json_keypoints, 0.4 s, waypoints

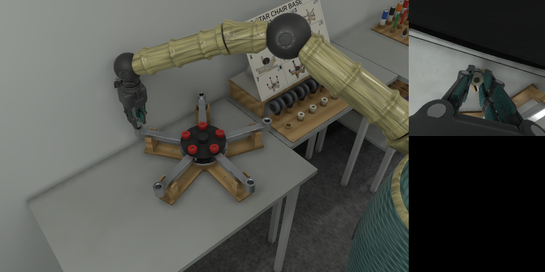R 980 -18 142, 11 -3 -99, -30 -95 0, 21. Camera 192 629 1033, 43 -56 -71, -82 -57 -4
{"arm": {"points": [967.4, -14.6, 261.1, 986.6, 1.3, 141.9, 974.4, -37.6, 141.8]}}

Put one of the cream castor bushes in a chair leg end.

{"arm": {"points": [967.7, -15.0, 241.9, 985.7, -2.8, 122.7, 975.8, -34.2, 122.5]}}
